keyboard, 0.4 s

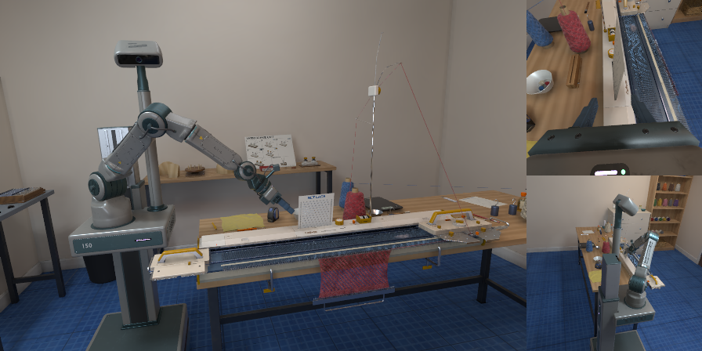R 82 363 1113, 71 69 13, 18 0 -98, 60. Base. Camera 528, -1 20 98, 100 4 0

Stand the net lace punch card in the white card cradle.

> a64 r46 s12
